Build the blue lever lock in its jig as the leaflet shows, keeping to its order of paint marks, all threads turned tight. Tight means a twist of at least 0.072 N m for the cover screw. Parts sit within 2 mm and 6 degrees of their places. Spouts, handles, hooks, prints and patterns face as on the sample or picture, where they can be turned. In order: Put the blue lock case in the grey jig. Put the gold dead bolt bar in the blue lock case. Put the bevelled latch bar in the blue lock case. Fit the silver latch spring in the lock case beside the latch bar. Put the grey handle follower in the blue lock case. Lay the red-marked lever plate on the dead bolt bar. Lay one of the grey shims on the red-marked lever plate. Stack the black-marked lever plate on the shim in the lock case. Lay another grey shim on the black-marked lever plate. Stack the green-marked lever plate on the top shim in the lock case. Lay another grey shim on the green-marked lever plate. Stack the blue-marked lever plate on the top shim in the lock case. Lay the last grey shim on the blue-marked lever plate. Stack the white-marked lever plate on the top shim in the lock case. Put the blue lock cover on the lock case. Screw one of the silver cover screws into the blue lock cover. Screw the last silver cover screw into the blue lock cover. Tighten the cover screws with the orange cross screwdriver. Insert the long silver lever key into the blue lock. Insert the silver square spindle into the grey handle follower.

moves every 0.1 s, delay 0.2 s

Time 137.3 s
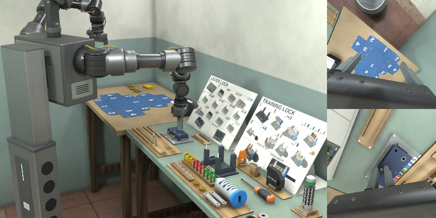C518 R522692749500600500480500402015e524591697 L405615851500600500423500564110e347536829

R500499500501443500500e500492502
R499500500501443500500e500498500
R500501499500444499500e500502500
R500501499500444499500
R500500500500443500500e501501499
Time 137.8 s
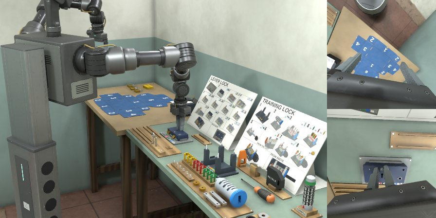C518 R522692749499600500572501431015e524587699 L405615851500600500423500564110e347535829

R500498501500443500500
R500500500500443500500e501502499
R500499500500443500500
R500500499500443500500e500500500
R500500500500443500500e502501499
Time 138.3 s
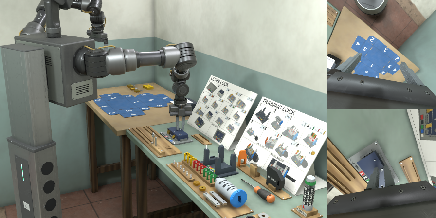C518 R522692749500600500597500524015e523587700 L405615851500600500423500564110e347536829

R500500500500444500500
R500500500500444500500
R500499500501447500500
R500500500500466500500
R499500500500486500500
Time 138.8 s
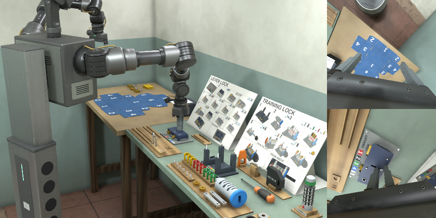C518 R522692749500600500532500595015e523585700 L405615851500600500423500564110e347536829

hold
hold
R500500500500524500485
R500500500500546500500
R500500499500556500500
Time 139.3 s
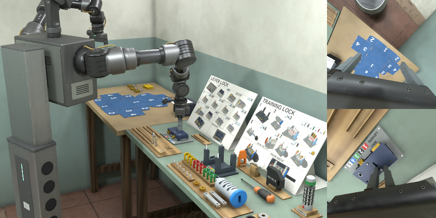C518 R522692749500600500514500599015e523584701 L405615851500600500423500564110e347536829

R501500499500557500500
R500500499500557500500
R500500500500558500500e501507497
R500500500500558500500
R499500500500558501500
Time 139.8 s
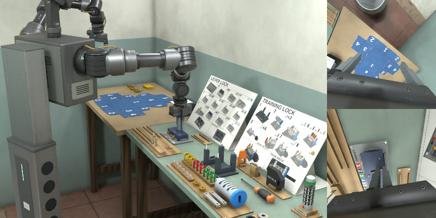C518 R522692749500600500591500542007e524589698 L405615851500600500423500564110e347536829

R499500500500558501500
R499500499500557500500
R499499499500557500500
R499499500500557500500
R499500500500557501500
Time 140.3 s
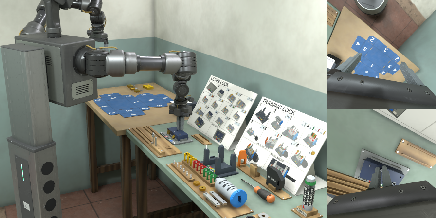C518 R522692749500600501583500444007e525594695 L405615851500600500423500564110e347536829

R499499500500558501500e500507498
R498499500500558501500
R498499500500557500500
R498499501500558500500e499504501
R498499501500557501500e500499501
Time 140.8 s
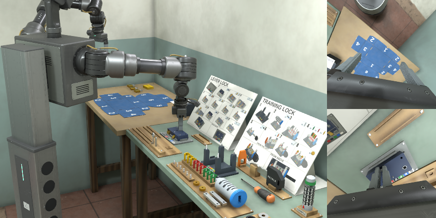C518 R522692749500600500495500400007e525599693 L405615851500600500423500564110e347536829

R499499501500557501500
R499499501500557500500e500498501
R499499501500557500500
R499499501500558500500e500497501
R499499501501558500500e501498500
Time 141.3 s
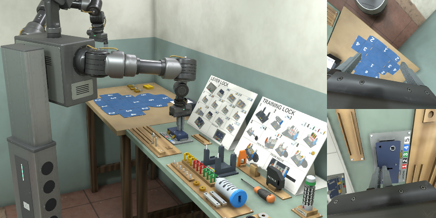C518 R522693749500600500412500452007e525600693 L405615851500600500423500564110e347536829

R500499501501557500500
R500499501500558501500e500500500
R500499501500554501500
R500499500500535500500
R499499500500515500500
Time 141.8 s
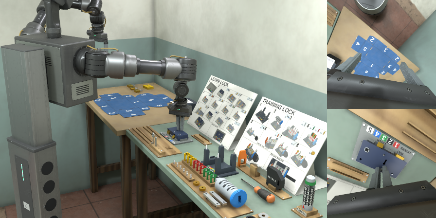C518 R522692749499600500413499550008e525600693 L405615851500600500423500564110e347536829

R499499500500503500500
hold
hold
R499499500500500500510
hold
hold
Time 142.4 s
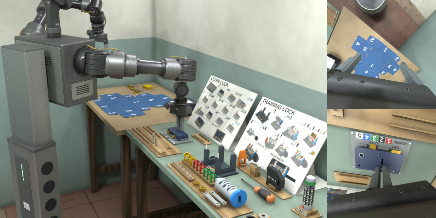C518 R522692749500600500426500567008e524601693 L405615851500600500423500564110e347536829

hold
R500493500e501491499
R500482500e502480500
R500470498500495500500e503472497
R498464494500486500500e504466494
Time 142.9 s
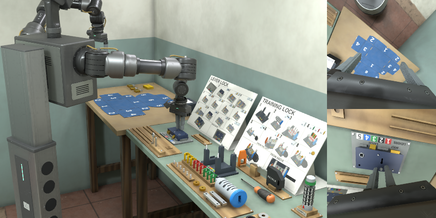C518 R522690749500600500426500567018e525600693 L405615851500600500423500564110e347536829

R496469489500475500497e503462491
R494483485500464500500e502469490
R493495482500456500500e502483487
R493500481500453500500e502491486
R493501481500453500500
